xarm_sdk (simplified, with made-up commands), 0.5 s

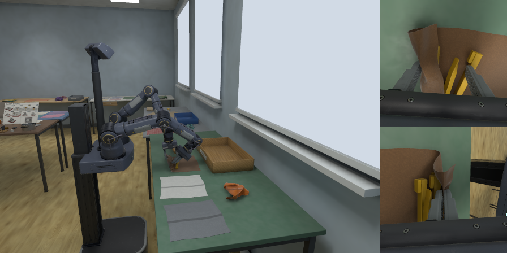R 457 -124 40, -72 -1 -70, -70 0 72, 2. L 453 15 30, 12 -2 -99, 99 1 12, 74. Base. Camera 312 -1622 688, 17 95 -25, 99 -17 0
right.set_servo_cartesian([457.5, -123.6, 40.3, 134.3, -0.4, -89.5])
right.set_gripper_position(16)
left.set_servo_cartesian([453.2, 14.6, 29.7, 173.0, 1.3, 90.7])
left.set_gripper_position(573)
base.move(0.0, 0.0, 0.0)

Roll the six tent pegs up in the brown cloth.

right.set_servo_cartesian([458.0, -123.8, 40.5, 134.2, -0.4, -89.5])
right.set_gripper_position(29)
left.set_servo_cartesian([454.1, 14.4, 29.0, 173.1, 1.3, 90.6])
left.set_gripper_position(605)
base.move(0.0, -0.1, 0.0)
